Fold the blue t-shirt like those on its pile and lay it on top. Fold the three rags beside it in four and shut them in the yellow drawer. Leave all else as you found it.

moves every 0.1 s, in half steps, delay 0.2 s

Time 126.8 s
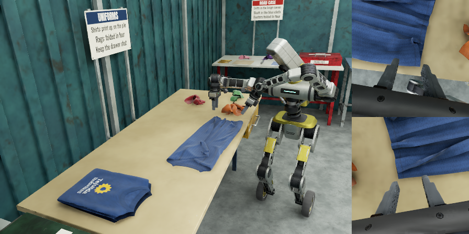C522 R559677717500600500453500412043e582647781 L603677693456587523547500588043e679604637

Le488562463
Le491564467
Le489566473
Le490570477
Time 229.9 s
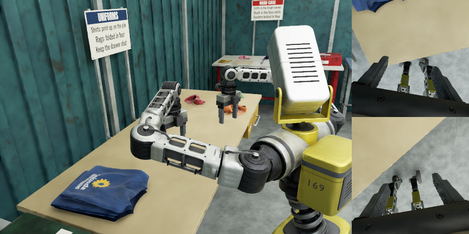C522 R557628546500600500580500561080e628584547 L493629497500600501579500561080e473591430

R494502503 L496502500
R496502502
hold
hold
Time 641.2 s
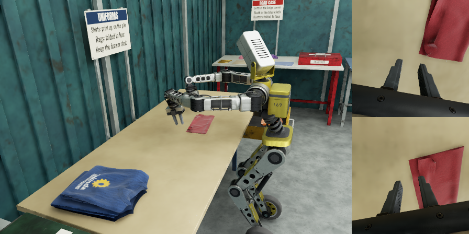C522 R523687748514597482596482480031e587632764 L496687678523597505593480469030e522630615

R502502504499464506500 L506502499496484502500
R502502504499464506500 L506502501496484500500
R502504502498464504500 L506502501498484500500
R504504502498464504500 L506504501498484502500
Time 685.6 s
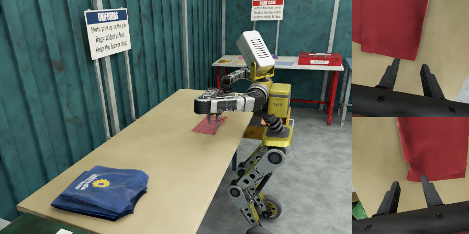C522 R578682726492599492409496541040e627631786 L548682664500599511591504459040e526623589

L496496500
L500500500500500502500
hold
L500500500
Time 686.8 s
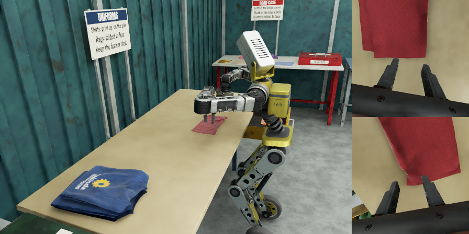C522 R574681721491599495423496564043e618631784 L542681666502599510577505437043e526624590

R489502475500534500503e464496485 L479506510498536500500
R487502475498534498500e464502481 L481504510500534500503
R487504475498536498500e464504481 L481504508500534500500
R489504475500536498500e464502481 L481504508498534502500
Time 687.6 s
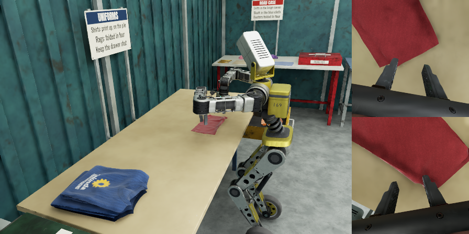C522 R569683710491600500465497594046e602630776 L533683670506600506535503407046e524627595

R491504475498534498500 L481504508500536500500
R491504475498536498500 L479504508498536500500
R489504475500536500500 L479504510498534502500
R489504475500534500500 L479504508500534502500
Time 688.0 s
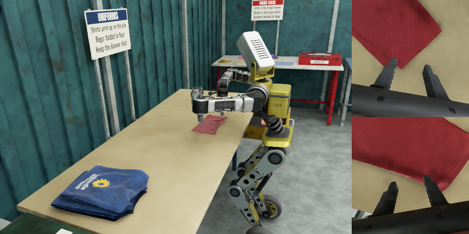C522 R567683705492600501490498599049e596630771 L529684672508600504510503401049e524627598

R489504473500532498500 L481506508500532500500
R482508464500524498500 L489508507500524500500
R477512454500516500503 L497510506500516500503
R475514448500512500500 L500512504500512500500
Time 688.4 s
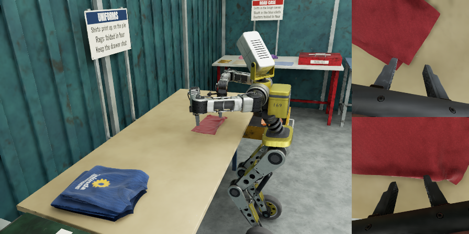C522 R564684699494600503515498599049e589631765 L525685674508600501485502401049e523628601

R475514448500512500500 L500512504500512500500
R475514448500512502500 L501512506500512500500
R475514448500510502500 L501512506500510500500
R475514448500510500500 L500512504502510500500
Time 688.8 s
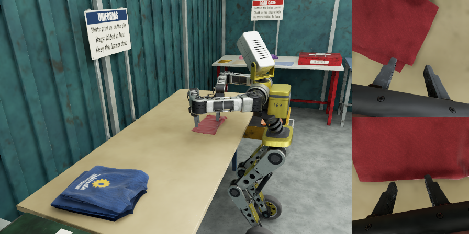C522 R559687688494600504525497597052e580633754 L524688675508600500476502403052e523629603

R475514450498512500500 L500512504502512500500
R475514450498512500500 L501512506500512500500
R475514448500512500500e476502444 L501512506500512500500e497500508
R475514448500512500500 L500512504500512500500e499500506
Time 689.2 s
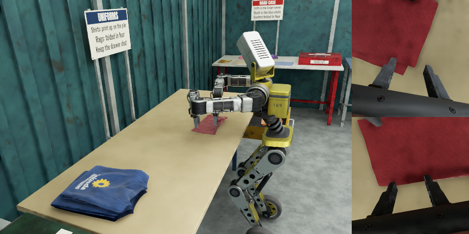C522 R553690677494600505533497594052e574635743 L525690676508600500468503405052e523631604

R477514452500510502500 L500514504500510500500e499502506
R485520471 L500520504500506500500
R495522490500502500500 L502524502
R500514500 L502514500
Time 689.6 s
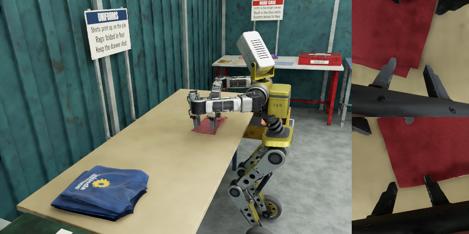C522 R548694667495600506540497592052e571636733 L525693677508600499460503408052e523631606

L500504500
hold
R500500500
L500500500500500500503
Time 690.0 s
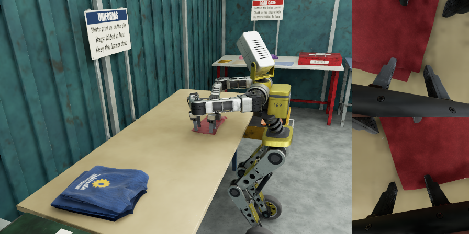C522 R548696667495600506541497591052e571637733 L525696677508600499460503409052e523632606

R498504498 L500504496
R495508494500500500503 L497508494500500502500
R495510494 L497512492
R497508494 L497510494
L498506496
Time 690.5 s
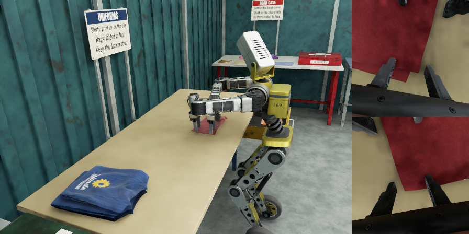C522 R547697666495600506541497591055e571638732 L524697676507600499460502409055e523633605

hold
hold
hold
R500504500 L500502500
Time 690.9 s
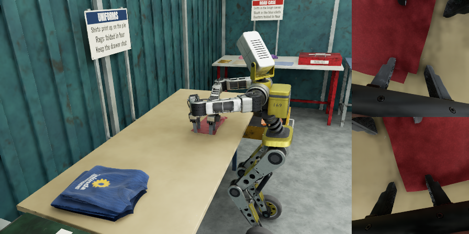C522 R547698665495600506541497591055e571638731 L524698676507600499460502408055e523633604

R498506500 L502506500
R498508500 L502508500
R500508500 L500510500
R500510500 L500510500
R500510500 L500510502
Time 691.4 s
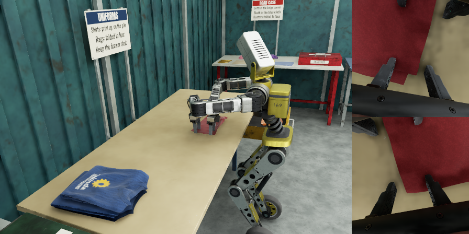C522 R547699665495600506541497591055e571639731 L524699675507600499460502409055e523634604

R500510500 L502510502
R500510502 L502512500
R498512502 L502510498500500500500
hold
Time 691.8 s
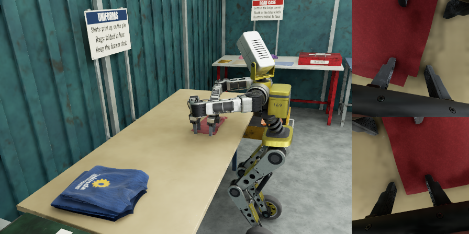C522 R547701665494600506541497591055e571640731 L524701676507600500460503409054e523635604

R500510502
R500510502500500500500
R500508502500500500495 L502510500498500498496
R500508504 L502510502
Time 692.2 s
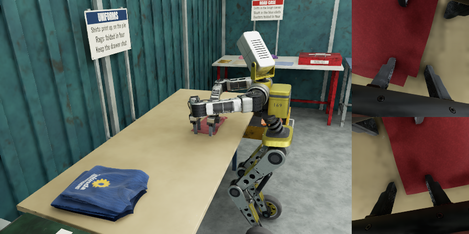C522 R547701665495600505541497591055e571640731 L524701676506600501460503408055e523635604

R501508506500500500496 L502510502498500498496
R501508506 L502510502
R501508506498500500496 L502510502498500500497
R503508508 L502508504
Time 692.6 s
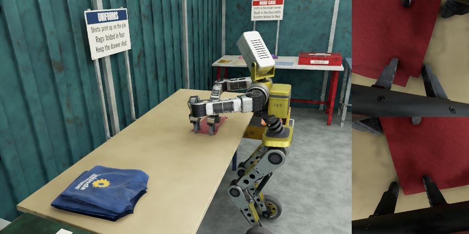C522 R547701666495600506541497591047e571640732 L525701676507600501460503408046e523635605

R503508506500500500496 L502508504498500498496
R503508506 L502510504
R501510506500500500496 L502510502498500500496
R503508508 L504510504498500500500
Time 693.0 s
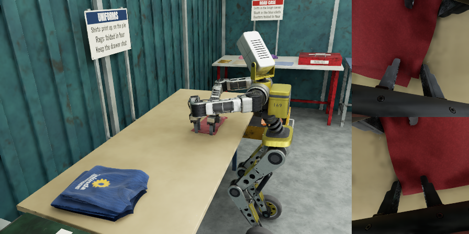C522 R548701667494600505541497591038e571640733 L525701677507600501460503408039e523635606

R503510506500500500497 L504510504498500498496
R503510506
R501510506500500500496 L502510502498500498497
R501508508 L502510504
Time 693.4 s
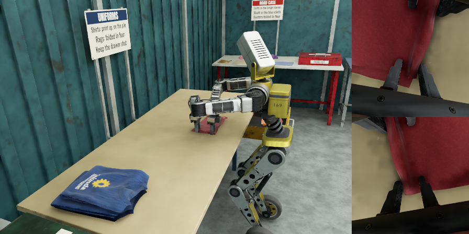C522 R548701667494600505541498591031e571640734 L525701678507600501460503408031e523635606

R503510508500500500495 L502510504498500500496
R503510508 L502510504
R503510506500500498497 L502510504498500500496
R503508506 L502510504
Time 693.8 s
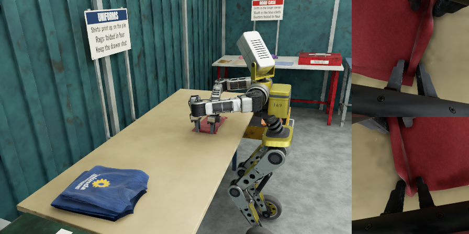C522 R548701668494600505541498591023e572640735 L526701679506600500460503408023e523635607

R503508506500500500496 L502510504500500498496
R503510508
R503510506500500500496 L502510504498500498496
R503510508
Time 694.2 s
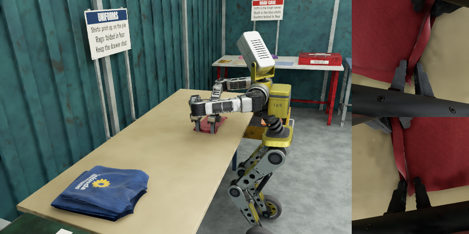C522 R549701669494600505541498591016e572640736 L526700680507600501460503408016e523635608

R503510506500500498497 L502510504500500500497
R505510506 L502510504500500500500
R505510508500500500495 L502510504500500498495
R505510510500500500495 L503510506500500498495
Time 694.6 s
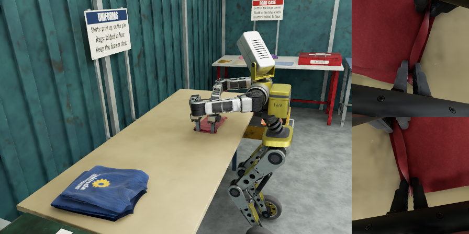C522 R549701670494600505541498591010e572640736 L527700681506600500460503408010e523635609

R505510508 L499510506
hold
hold
hold
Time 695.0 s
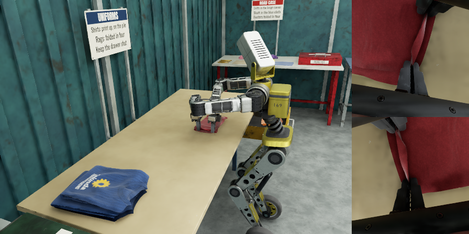C522 R549701671493600504541499591004e573640738 L527700681507600500460503409003e523635610

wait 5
R504502504 L498502502
R507494505502500496500 L498494504498500500500
R505486506 L499486506
R505480506 L501480506
R504480504502498498500 L501480506
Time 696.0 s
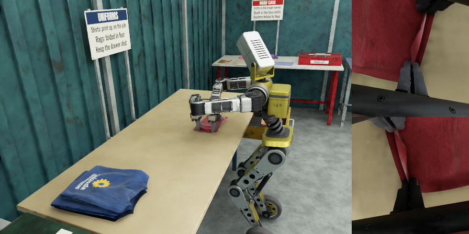C522 R550699672495600505541497591003e573639738 L527699682507600499459502409002e522634611

R504482504 L501482506
R502490502 L498488504
hold
hold
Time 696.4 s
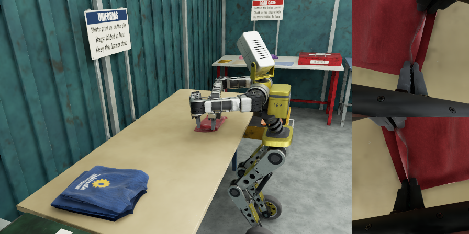C522 R550695673496600506540496592003e573637739 L527695683507600500460502409002e522633612

R502500500
L500502500
R502504498498500500500 L500506502
R500508496 L503510506
R500512498498500500500 L503510508498500502500
R500512498496500500500 L503510508
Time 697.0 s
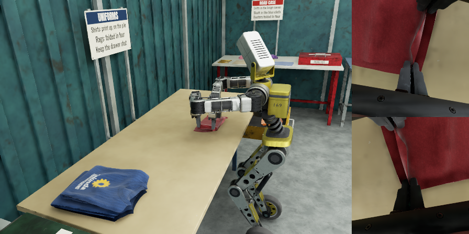C522 R550696673495600505540497592003e573638739 L528696684507600499460502409002e522633612

R500510498 L503510508498500502500
R500508496498500500500 L503510510
R500510496498502500500 L503510508498498502500
R500510496496502500509 L503510508498498502507
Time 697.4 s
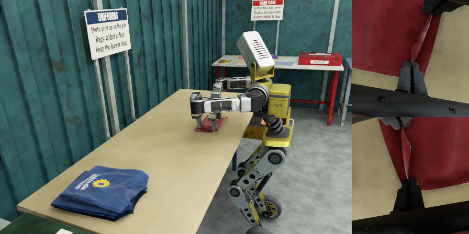C522 R550698672495600504540499592003e573639739 L529698685506600498459501409002e522634615

R499506494 L500506502500500502500
R497500490500500500512 L497504494500502500510
R495498486 L495502488
R495498486500500500508 L497502488500500500509
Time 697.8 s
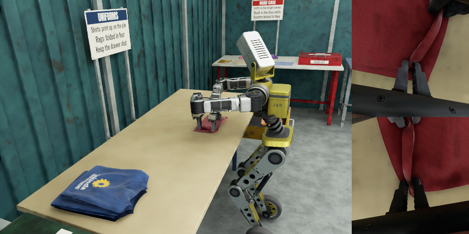C522 R550699671495600502541501591024e573640739 L529699686505600498460500408019e523635616

R495496490 L497502488
R497496490500500500509 L495500490500500500508
R497496490 L495500490
R497496490500500500509 L497500492500500500508
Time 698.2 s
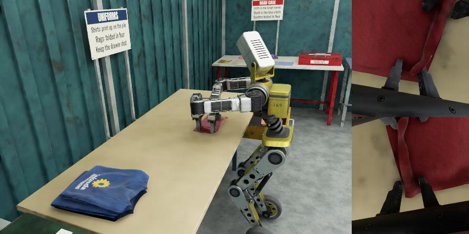C522 R549698669495600502541500591041e572640736 L528700684505600498460500408036e522635613

R495494490 L497500492
R497494490500500500504 L495500490500500500508
R501494492 L495500490
R506494495502500500504 L497500492500500500507
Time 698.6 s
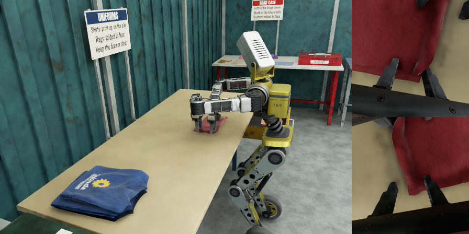C522 R548697667495600502541500591054e572640734 L527700682505600498460500408052e522635611

R508494497 L497500492
R508496497502500498500 L497500492
R508500499502500496500 L498502496504500500500
R508506501 L500502498506500501500
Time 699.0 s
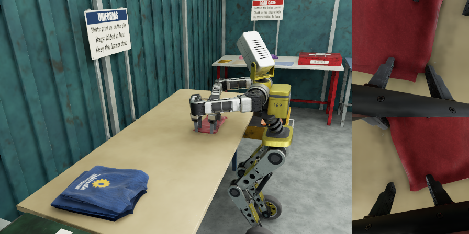C522 R549696665495600503541499591058e571639733 L526700680505600498460500408059e522635610

R504506502500500498500
hold
R500500500
hold
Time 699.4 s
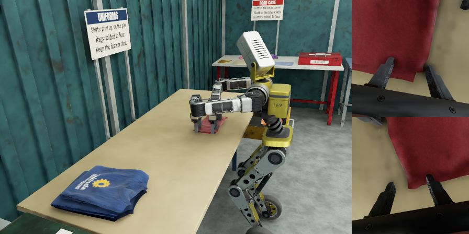C522 R551697666497600504541498591058e571639733 L526700680504600500460502409059e523635608

R502502500500500500497
R504504502502498498500 L496494500502500500500
R506504503 L494490501504500498500
R507506505502500498500 L492494501
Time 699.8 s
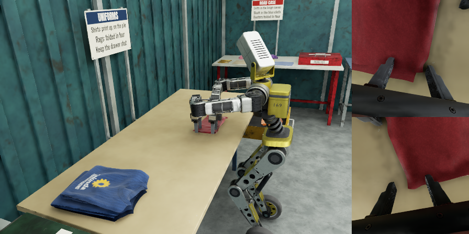C522 R551697666498600504540497591055e571640733 L526699680504600501460502409059e523635608

R507508507 L492500501502498500500
R505506506502500500500
hold
hold
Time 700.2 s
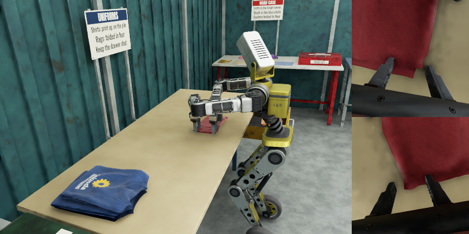C522 R552698667499600505540496591055e571640734 L524699680505600503460504408059e523635607

hold
R500502500 L500504500
R500506500 L500508500
R500510500 L500510500
R500510500 L500510500
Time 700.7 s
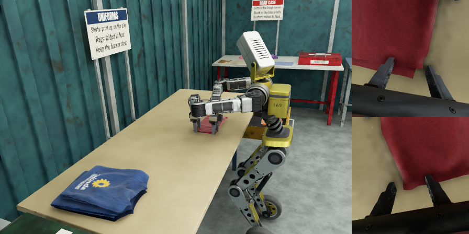C522 R552699667499600505540495591055e571640733 L524700680505600503460504408059e523635607

R500508500 L500510500
R498508500 L500512500
R498508502
R498510502
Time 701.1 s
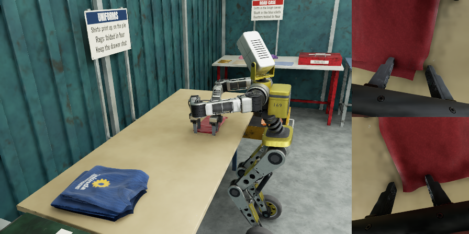C522 R552701667499600505540495591055e572641733 L524701680504600502460504408059e523636607

hold
hold
hold
hold
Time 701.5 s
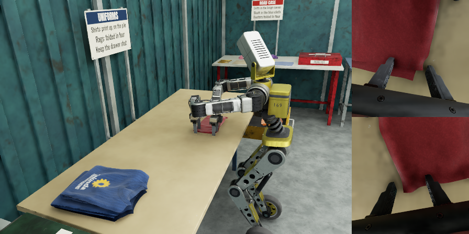C522 R552701667499600504540497592055e572642734 L524701680504600502460503408059e523636607

R498508502502500500496 L500510502502500498496
R500508504 L502510504
R501506506504500500497 L502510504502500498492
R501508508 L503508506
R501508508504500498496 L505508508502502498496
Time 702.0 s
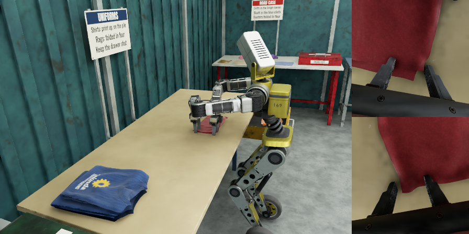C522 R552701667498600504540497592048e572642734 L524701680504600502461504408052e523636607

R503508510
R503508512504502498497 L505510508502500498496
L505508508
R503508512504500500495 L505508508502500498496
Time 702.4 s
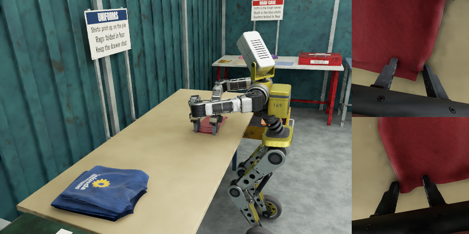C522 R552701667499600504540497591042e572642735 L525701680504600502460504408045e523636608

R503510512 L505510510
R503510512504500498497 L505508508502502498496
R503510512 L505508510
R503510512502500498496 L503508508500500498496
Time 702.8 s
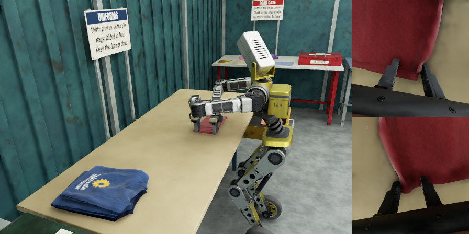C522 R553701668498600504540497591035e572642735 L525701681504600503460504408038e523636608

R503510514 L505508508
R503510512504500500497 L503508506500500498497
R503510508 L502510504
R503510508502500500496 L502510504500502500496
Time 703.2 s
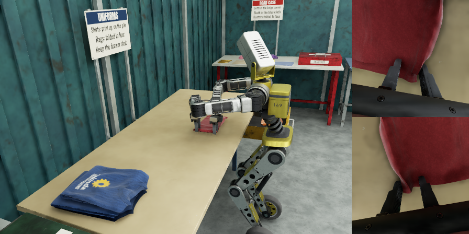C522 R553701669499600505541496591029e572642736 L526701683505600503460505408031e523636610

R503512510 L503510506
R503510510502500498497 L502510504500500500497
L502510504
R503510506500500500497 L502510502498500498497
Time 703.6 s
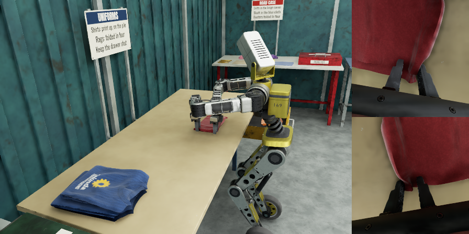C522 R554701670499600505541496591022e573642737 L526701684505600504460505408023e523636610

R503510508 L502510504
R503510508500500498497 L502512502498500498496
R503510508502500498500 L502512504
R501510506502500500497 L502512502498500500497
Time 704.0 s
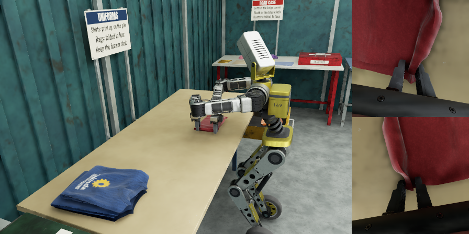C522 R554701671499600505540496591016e573642738 L526701684505600504460505408016e523637611

R501510506 L502512504
R501510506500500500496 L502512502498500500497
R503510508 L502510504
R503510508500500498494 L502510504500500498494
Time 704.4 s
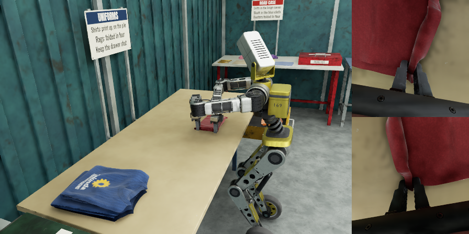C522 R554701671498600506540496591011e573642738 L527701685504600503460505408011e523637612

R503510510500500498494 L505512506500500498494
R503510508
L502510502
hold
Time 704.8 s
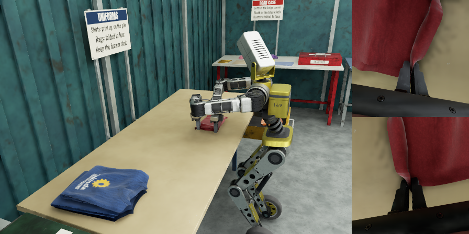C522 R555701672498600505540496591007e574642739 L527701686505600504460505408004e523637613

hold
R503496510 L502498504498500498500
R505482514500500500500 L505484508496502498500
R508474515500502502500 L505472512496502498500
R507466513 L505468512496500498500
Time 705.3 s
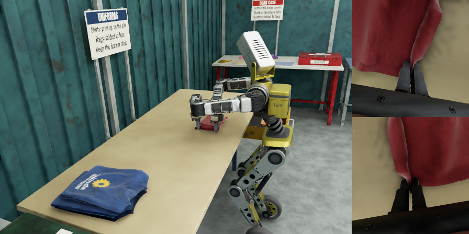C522 R555700673499600505540496591004e574641741 L528700687506600503460505408004e523636614

R508468515500500502500 L506470516
R508470519 L508470519498500500500
R510472521 L508470521
R510472521498500500500 L510472523
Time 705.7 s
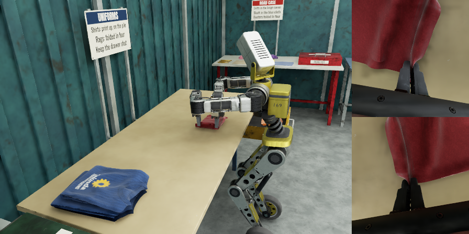C522 R557693677497600505541496591004e575637745 L529693690506600500460503408003e523633618

R510472521 L510472523498500500500
R510472523 L508472523
R511478527500500500500 L511478527
R513484531 L513486531498500500500
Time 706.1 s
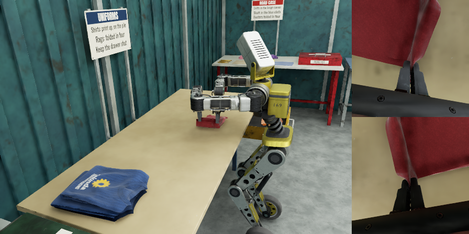C522 R559687681497600504541498591004e578634750 L531687695506600499459501409003e523630624

R513488533498500500500 L513488533
R515488533 L513488533
R515488533 L513488533e509486533
R513488533 L515488533500500502500
